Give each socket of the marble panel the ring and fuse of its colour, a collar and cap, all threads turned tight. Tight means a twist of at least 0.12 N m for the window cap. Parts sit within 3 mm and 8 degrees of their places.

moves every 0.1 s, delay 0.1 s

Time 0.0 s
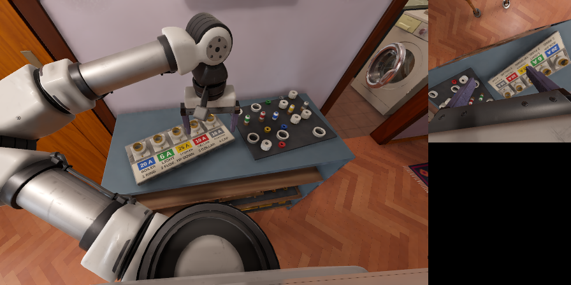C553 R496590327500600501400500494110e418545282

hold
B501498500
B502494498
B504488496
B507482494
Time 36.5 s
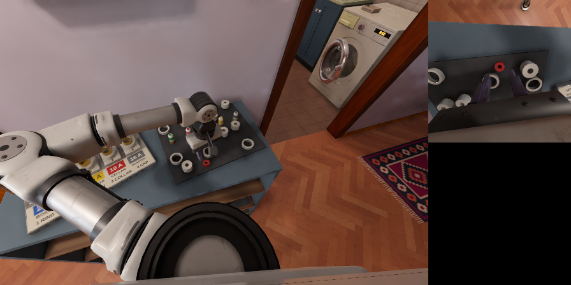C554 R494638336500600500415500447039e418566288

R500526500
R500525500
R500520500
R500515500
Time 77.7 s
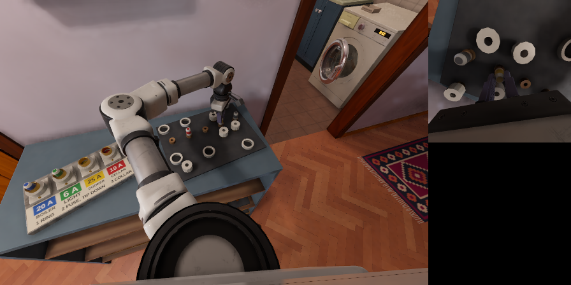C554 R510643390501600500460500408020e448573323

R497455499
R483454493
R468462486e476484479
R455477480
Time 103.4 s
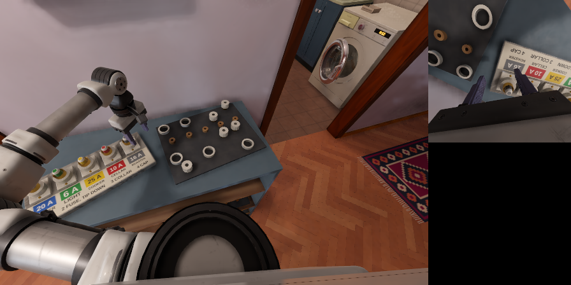C554 R435627350500600500460500408062e411569263

R554516485
R545522487
R534523490
R524520493
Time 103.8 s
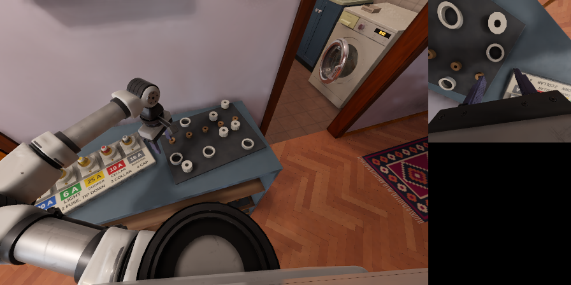C554 R456632344500600500460500408062e411572266

R514514496
R506508498
hold
hold
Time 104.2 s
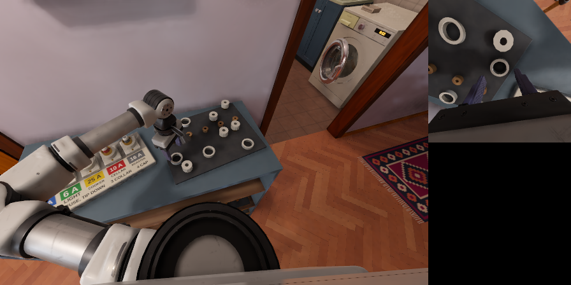C554 R463639342500600500460500408062e411575268

hold
hold
R500505500
R500512500
R500519500
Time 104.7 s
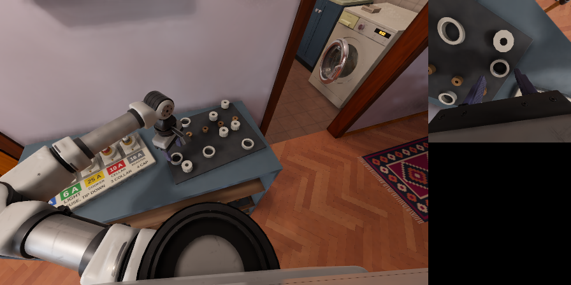C554 R463640342500600500460500408062e411575268

R500522500
R500520500
R500516500
R500513500
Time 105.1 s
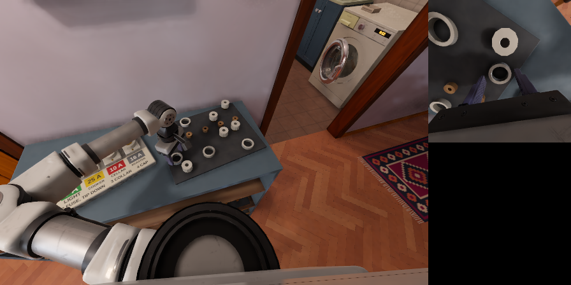C554 R463648342500600500460500408062e411579268

R500511500
hold
R500502500
hold
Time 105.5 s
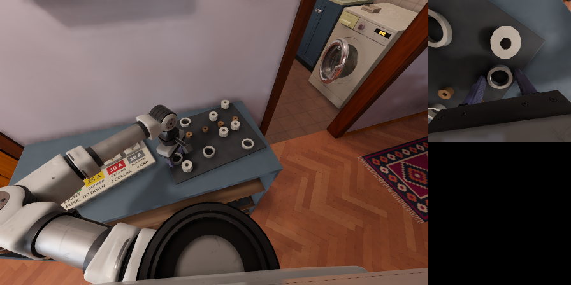C554 R463652342500600500460500408062e411581268

hold
R500500500500500500480
hold
hold
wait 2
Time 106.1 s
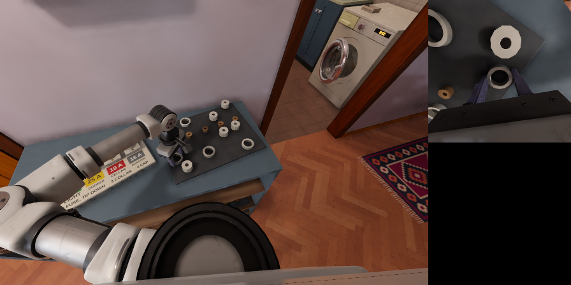C554 R463652342500600500460500408050e411581268

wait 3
R500491500
R500480500
R499465500
R495455499
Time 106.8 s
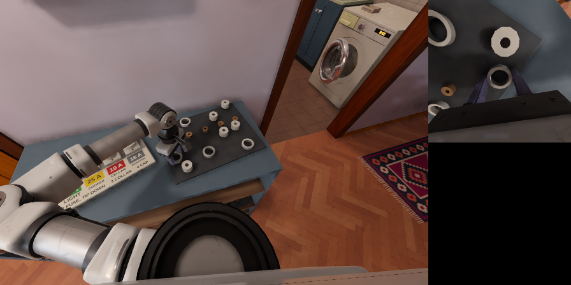C554 R463650342500600500460500408050e411579268

R481454495e497479482
R466461490e496485471
R452476486e496492463
R446489484e497498461
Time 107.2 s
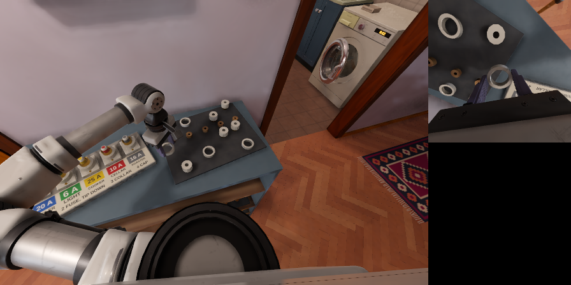C554 R456631340500600500460501408050e410571261

R443497482
R443499482
R443500483
R443501483
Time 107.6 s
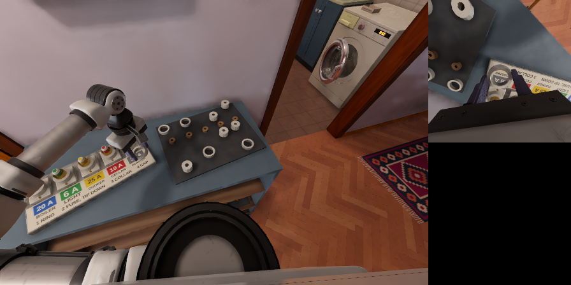C554 R436628334500600500460500408050e410571245

R443501483
R443500483
R443500483
R443500482
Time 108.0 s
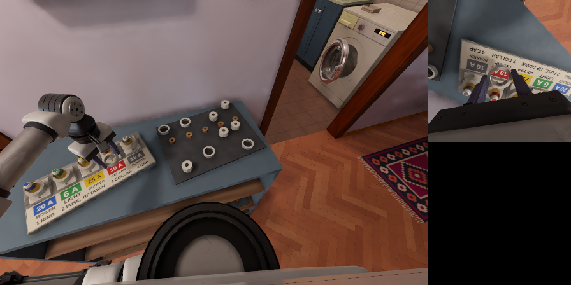C554 R410628326500600500460500408050e410571236

R443500482500500500500
R443500483
R443500483
R443500483
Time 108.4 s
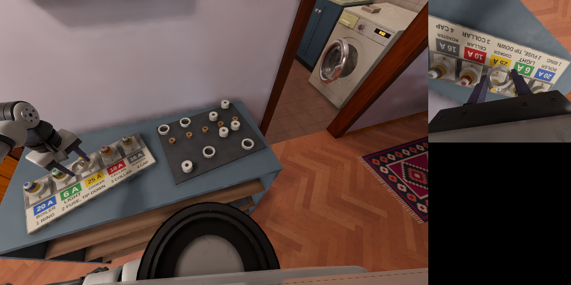C554 R386628319501600500460501408050e411572232

R443500483
R444500484
R449501485
R456503487
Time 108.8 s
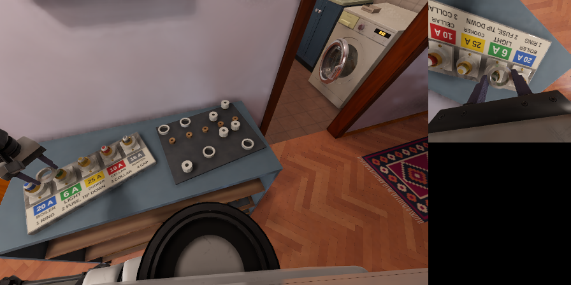C554 R362628312501600500460501408050e410572236

R466509491
R476513494
R488516498
R496515500
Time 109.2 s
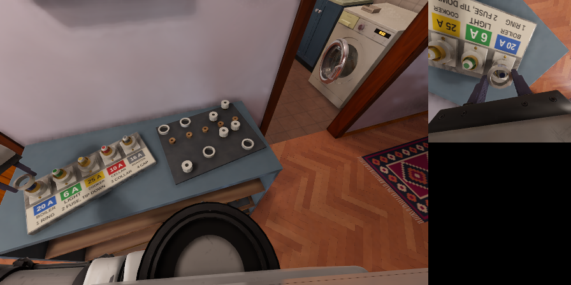C554 R348631308501600500460500408050e410574242

R500510501
hold
hold
hold
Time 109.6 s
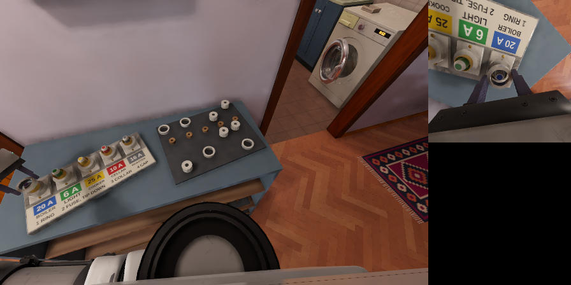C554 R346636308500600500460500408050e410576243

R501502501
R501505501
R500509500
R500511500
R500511500
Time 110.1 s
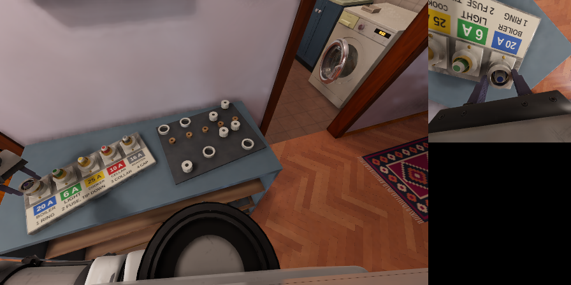C554 R347638308500600500460500408050e409577243

R500510500
R500506500
hold
hold
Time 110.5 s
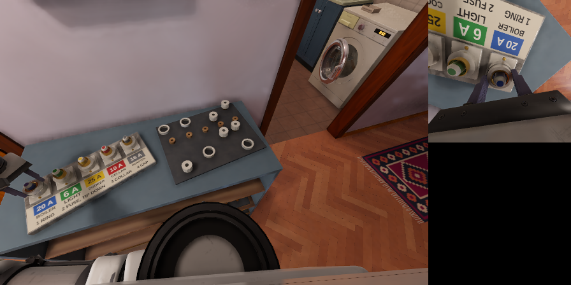C554 R346641308500600500460500408050e409579243

R500501500500500500510
hold
hold
hold
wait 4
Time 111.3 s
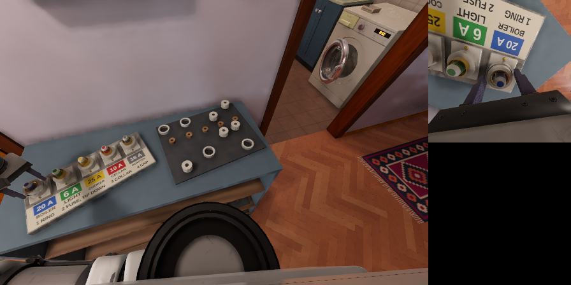C554 R347642308500600500460500408060e409579243

R500491500
R501481501500500500503
R507469505
R515465512
R528472522
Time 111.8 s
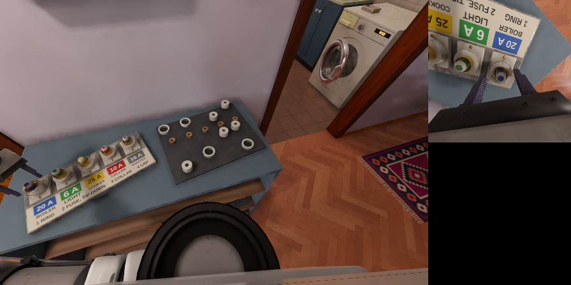C554 R347637308500600500460500408060e410575242

R540485531e501495499
R546495535500500500500e500501502
R547499536
R547500537
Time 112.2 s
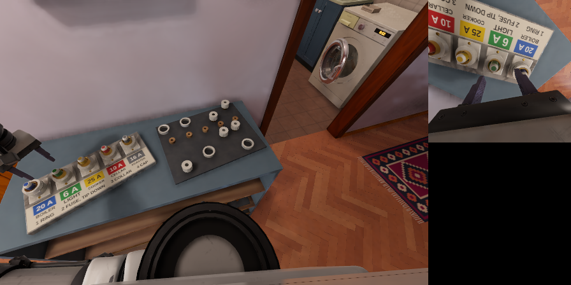C554 R360626318500600500460500408063e410571242

R547501537
R546500536
R547500536
R547500536
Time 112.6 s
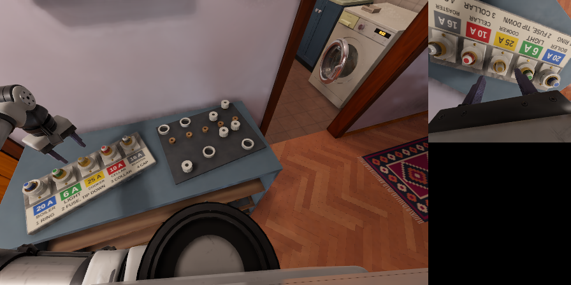C554 R382627335500600500460500408063e409571248

R547500536
R546500536
R546500536
R547500536
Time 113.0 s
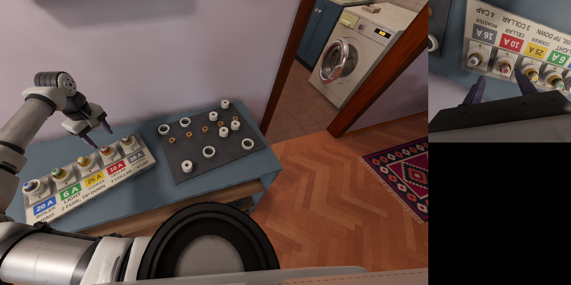C554 R399626348500600500460500408063e410571259

R547500536
R546501537
R546504536500500500500
R545510535
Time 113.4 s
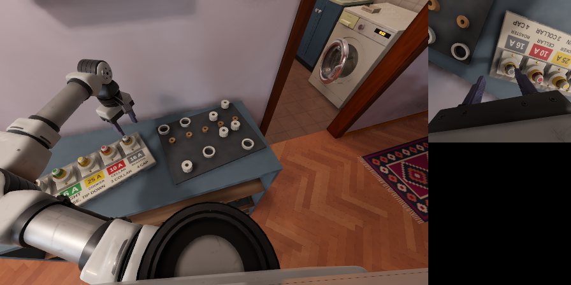C554 R421627364500600500460500408063e413570274

R543517533
R536522528
R528523522
R518519514
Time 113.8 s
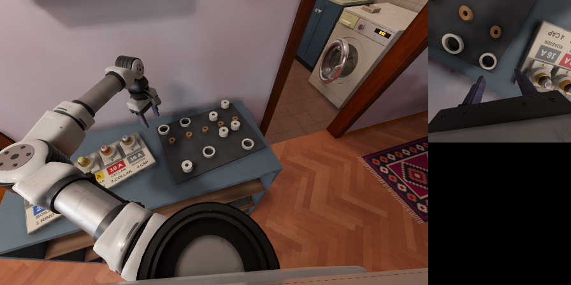C554 R438633378500600500460500408063e419573289

R511514509
R504508504
hold
R500500500
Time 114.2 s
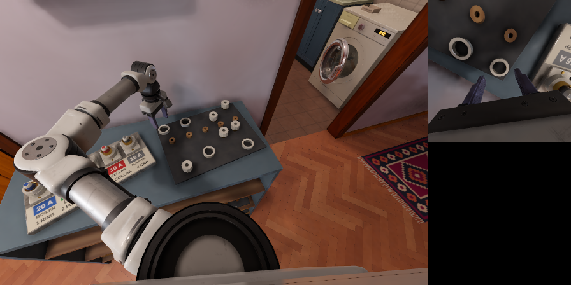C554 R444639382500600500460500408063e421576294

hold
R500500500
R500505500
R500512500
R500518500
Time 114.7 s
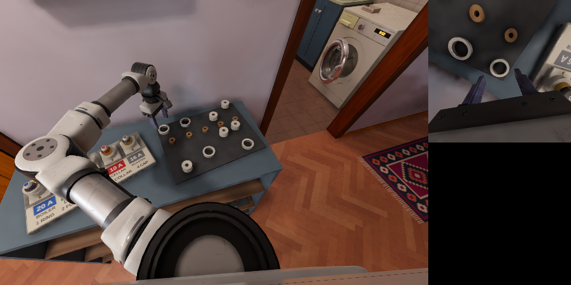C554 R443640382500600500460500408063e421576294

R500521500
R500520499
R500516500
R500513500
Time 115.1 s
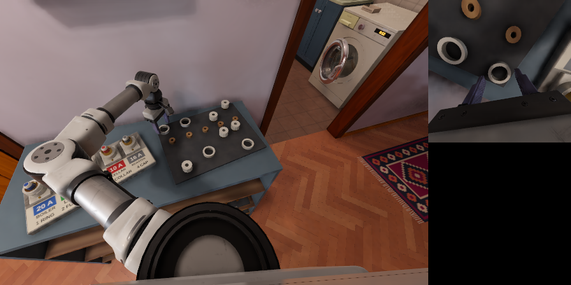C554 R444648382500600500460500408063e421580294

R500511500e501510501
hold
hold
hold
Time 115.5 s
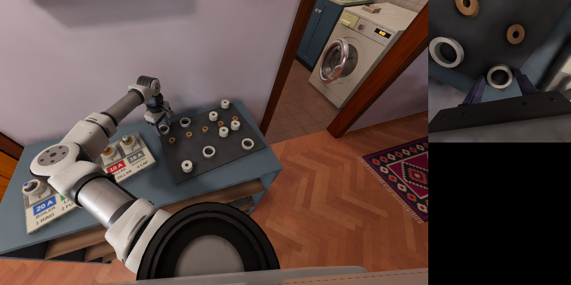C554 R444652382500600500460500408063e422583294

hold
R500500500500500500479
hold
hold
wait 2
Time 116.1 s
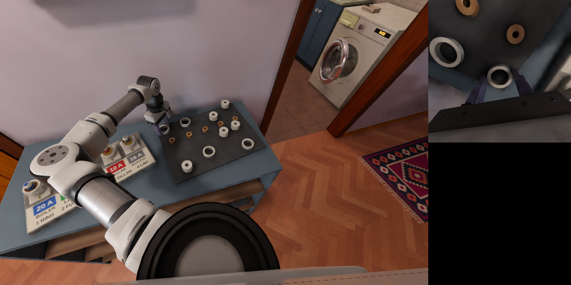C554 R444652382500600500460500408055e422583294

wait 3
R500493500
R500483500
R500467499
R498456498
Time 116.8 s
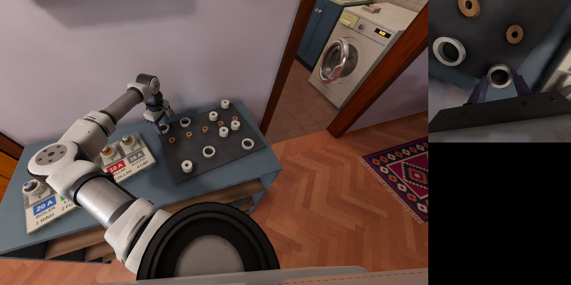C554 R444650382500600500460500408050e422582294

R488454491
R476459482
R465472473
R459485468
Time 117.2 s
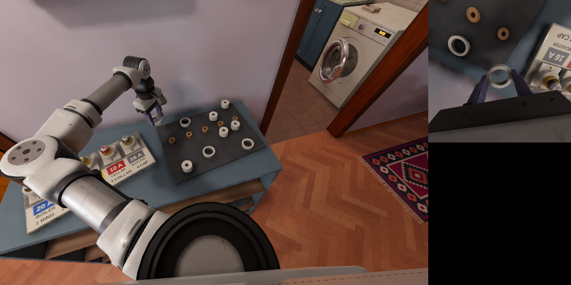C554 R439631378500600500460500408050e419573289

R455495466
R455499466
R455500465
R455500465
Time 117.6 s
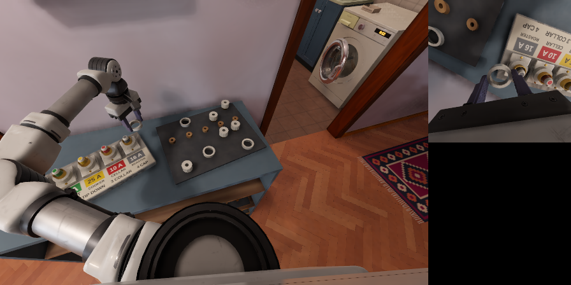C554 R421627365500600500460500408050e413571274

R455500465
R455501465
R455501465
R455500465
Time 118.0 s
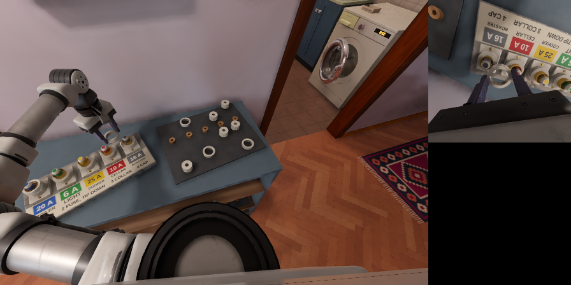C554 R402627350500600500460500408050e410571260

R455500465
R455500465
R455500466
R456500467
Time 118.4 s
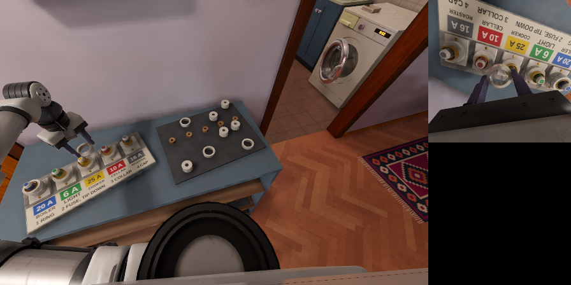C554 R384628336500600500460500408050e409571249

R461502470500500500500
R467504474
R476509481
R483514487
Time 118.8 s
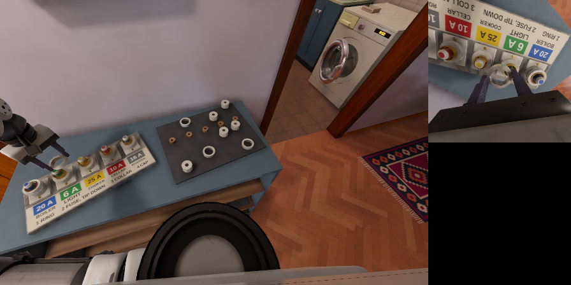C554 R367628324500600500460500408050e410571244

R491516494
R497514498
R500509500
hold
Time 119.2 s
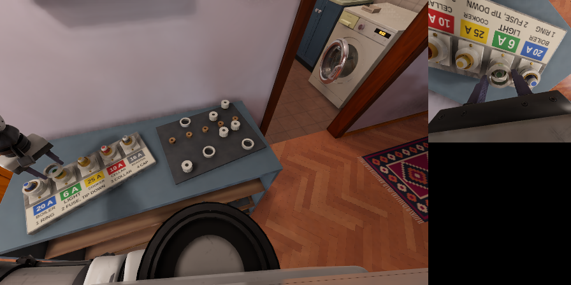C554 R363634320500600500460500408050e410574243

hold
hold
R501502500
R501505500
R501508500
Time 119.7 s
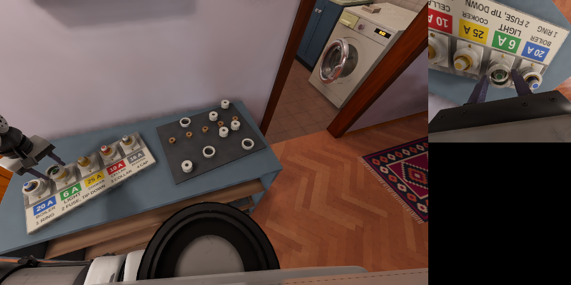C554 R363636320500600500460500408050e410575243

R500510501
R500511500
R500511500
R501507500
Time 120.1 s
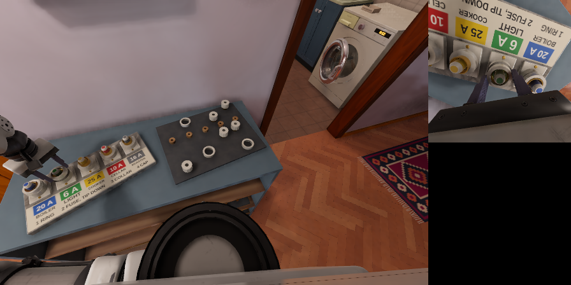C554 R363639320500600500460500408050e409577243

Re500505500
hold
hold
R499500500501500500510
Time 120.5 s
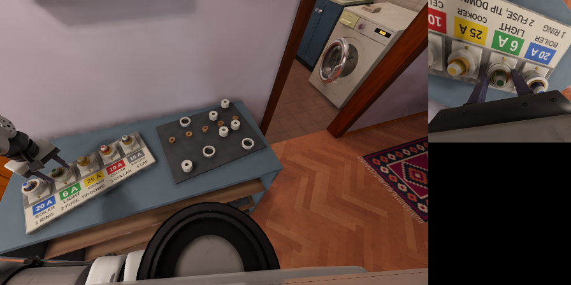C554 R363640320500600500460500408050e409578243

R500500500500500500509
R500501500500500500500
hold
hold
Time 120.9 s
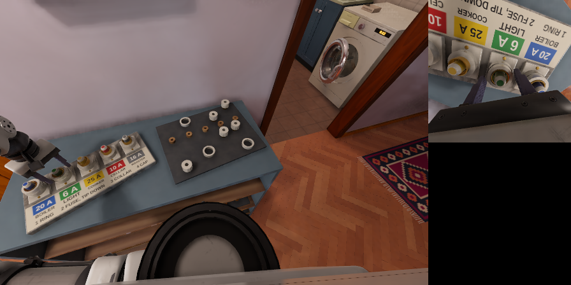C554 R363640320500600500460500408059e410578243

hold
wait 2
R500492500
R501482500500500500503
R506470504
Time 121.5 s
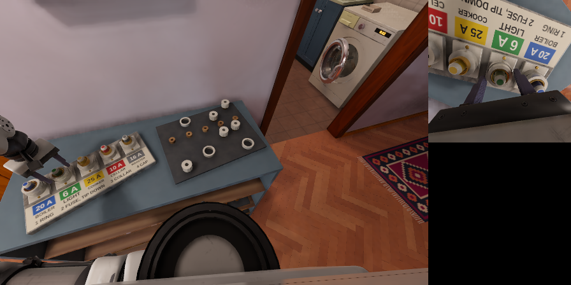C554 R363638320500600500460500408059e410578242

R513465510
R526472519
R538485527
R546494532
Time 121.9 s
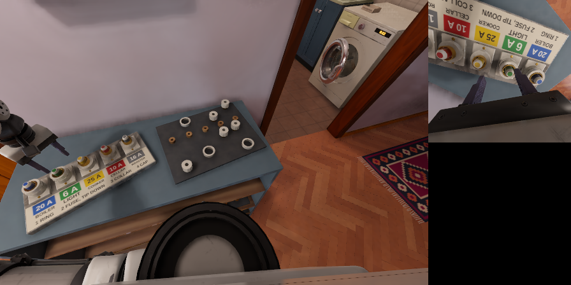C554 R371627326500600500460500408062e410571243

R547498533
R546500533
R546500533
R546500533
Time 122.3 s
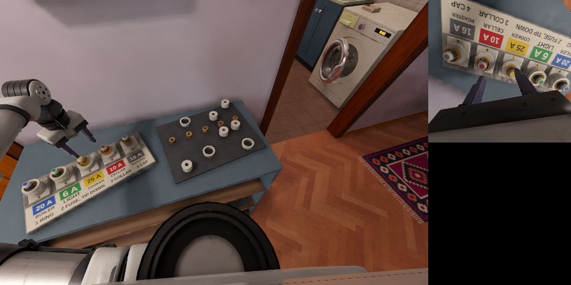C554 R390626339500600500460500408062e410570249

R546500533500500500500
R546500533
R547500533e504502532
R546500532e505503533
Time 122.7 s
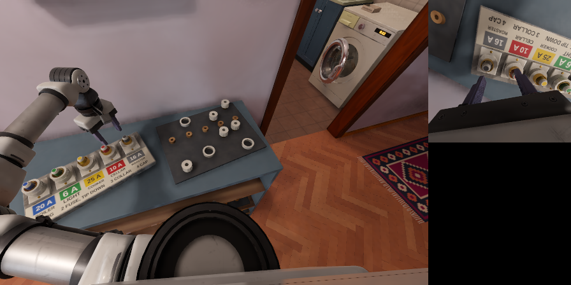C554 R409626353500600500460500408062e410569260

R546500532
R546500533
R546501533
R546500533
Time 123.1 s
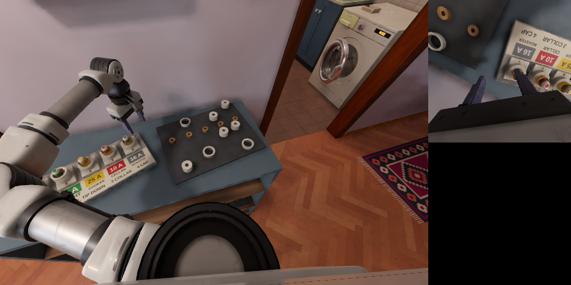C554 R428626366500600500460500408062e413570274

R546500533500500500500
R546502533
R546505532
R544511531
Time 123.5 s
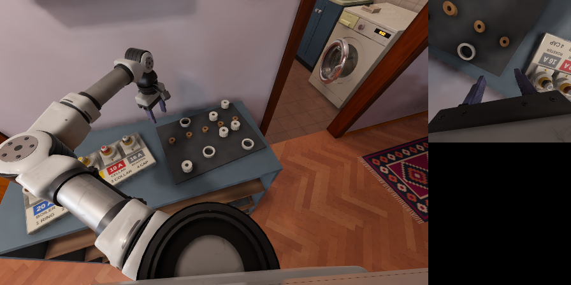C554 R447627379500600500460500408062e420570291

R541517529
R534522525
R527523519
R518518512
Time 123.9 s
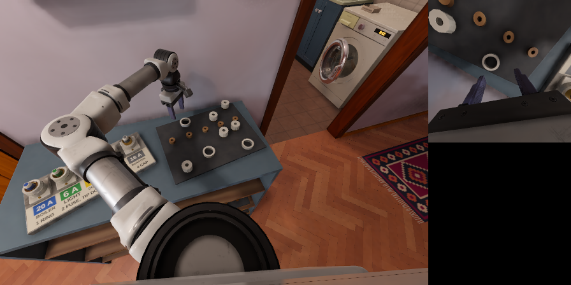C554 R463634390500600500460500408062e429573305

R511513507
R504507503
hold
hold
